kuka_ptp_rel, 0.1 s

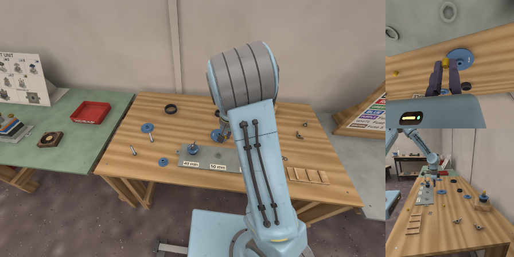R joints -41 33 -36 118 19 45 -23, 485 108 81, 0 0 -100, 6 100 0, 14. Torso joints 509. Base. Camera 17 194 653, 65 8 -76, 12 -99 0

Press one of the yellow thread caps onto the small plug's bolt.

PTP_REL {A1 -4.59, A2 -0.63, A3 -1.22, A4 -0.03, A5 -0.56, A6 0.92, A7 4.03}
GRIP(0.5)
